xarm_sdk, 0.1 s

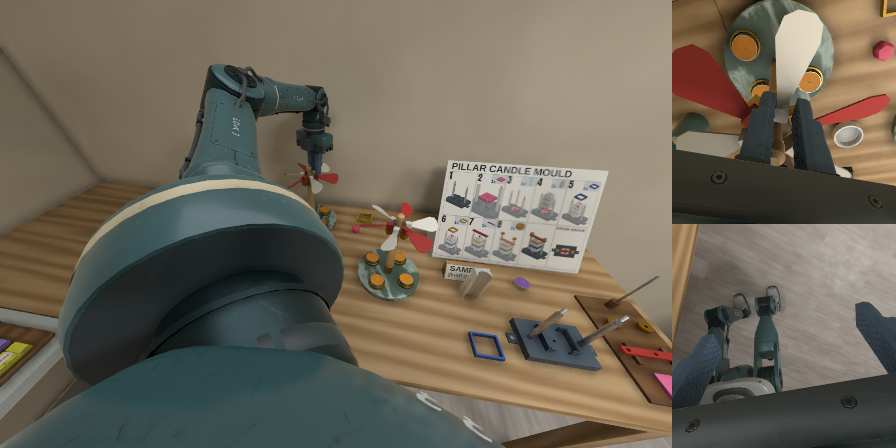R 411 -301 1296, 0 0 -100, 0 -100 0, 110. L 345 705 1007, -4 -2 -100, 40 -92 0, 16. Base. Head 61 41. Camera 71 74 1360, 37 66 -65, 87 -49 0
right.set_servo_cartesian([410.9, -301.2, 1295.9, -180.0, 0.0, 0.0])
right.set_gripper_position(850)
left.set_servo_cartesian([345.1, 705.3, 1007.2, 179.9, 2.8, 23.4])
left.set_gripper_position(120)
base.move(0.0, 0.0, 0.0)
head.move(60.8, 40.7)

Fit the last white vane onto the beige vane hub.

right.set_servo_cartesian([410.7, -301.3, 1295.9, -180.0, 0.0, 0.0])
left.set_servo_cartesian([344.4, 705.2, 1026.4, 180.0, 2.6, 23.5])
left.set_gripper_position(205)
base.move(0.0, -0.1, 0.0)
